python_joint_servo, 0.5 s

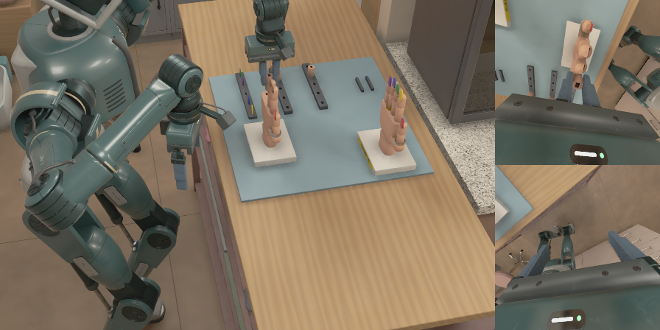R joints 129 64 -92 110 -61 114 -128, 352 -299 1218, 0 0 -100, 0 -100 0, 110. L joints 117 33 -106 98 112 -87 -9, 457 131 1098, 1 0 -100, -94 -34 -1, 18. Torso joints 423. Base. Camera 619 -1283 2215, -11 70 -70, 99 15 0
right.servo_j([2.253, 1.115, -1.613, 1.913, -1.073, 1.992, -2.242])
right.gripper.move(0.110)
left.servo_j([2.045, 0.582, -1.852, 1.709, 1.951, -1.511, -0.159])
left.gripper.move(0.018)
torso.move(0.423)
base.move(0.000, 0.000, 0.000)

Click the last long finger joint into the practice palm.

left.servo_j([2.024, 0.583, -1.859, 1.720, 1.934, -1.488, -0.150])
left.gripper.move(0.000)
